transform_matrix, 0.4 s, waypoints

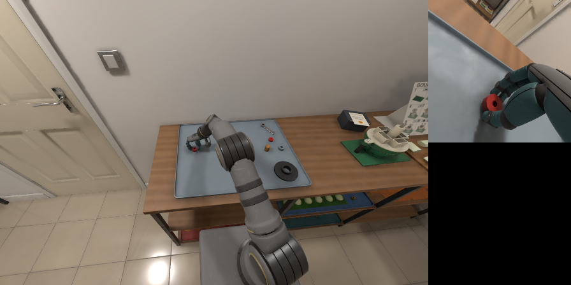R 579 201 21, 0 0 -100, 34 94 0, 23, tips 13 21 105, 20 57 106, 5 56 105. Base. Head -6 47. Camera 19 151 661, 68 -7 -73, -10 -99 0
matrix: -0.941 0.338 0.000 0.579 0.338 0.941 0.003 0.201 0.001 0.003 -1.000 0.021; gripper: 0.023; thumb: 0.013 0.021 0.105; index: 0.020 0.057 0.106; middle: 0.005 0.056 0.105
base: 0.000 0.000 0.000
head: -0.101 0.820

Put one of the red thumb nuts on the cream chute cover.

matrix: -0.944 0.331 -0.001 0.579 0.331 0.944 -0.005 0.201 -0.001 -0.005 -1.000 0.021; gripper: 0.006; thumb: 0.013 0.033 0.101; index: 0.020 0.051 0.104; middle: 0.005 0.052 0.104
base: 0.000 0.001 0.000
head: -0.103 0.820
